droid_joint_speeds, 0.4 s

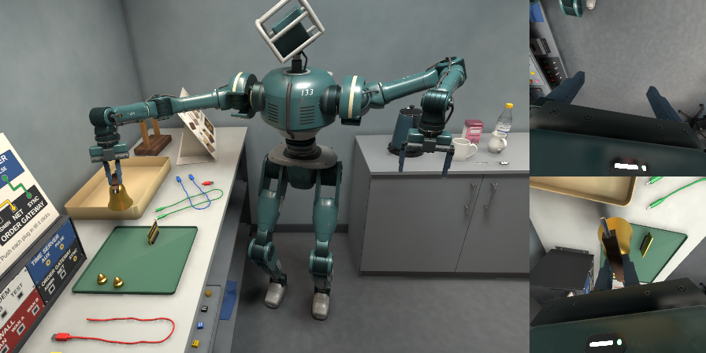R joints 80 64 -64 69 -96 92 145, 537 -484 199, 20 9 -98, -62 78 -5, 18. L joints 34 113 -30 119 110 -86 16, 295 454 236, 0 0 -100, 0 100 0, 110. Torso joints 381. Base. Camera 1318 325 750, -82 -30 -49, -32 95 -4

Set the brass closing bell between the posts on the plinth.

[0.02, 0.54, 0.08, 0.47, 0.18, 0.34, -1.03, 1.00, 0.00, 0.00, 0.00, 0.00, 0.00, 0.00, 0.00, 0.00, 0.000, 0.000, 0.000, 0.000]
